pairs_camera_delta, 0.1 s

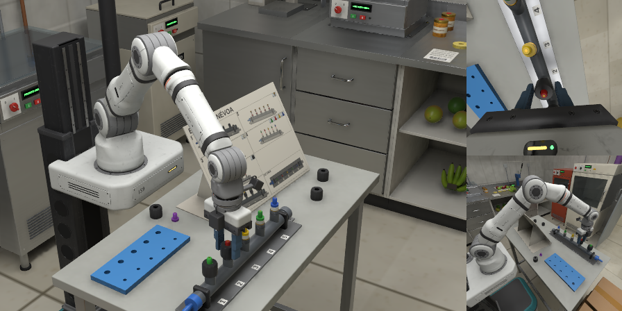R -13 218 1521, 0 89 46, 70 33 -63, 43. Camera 987, -1 -89 -46

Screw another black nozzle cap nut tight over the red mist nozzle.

position x=+0 y=+0 z=+1 rotation rx=+0.0 ry=-2.2 rz=-1.1 grip=-15
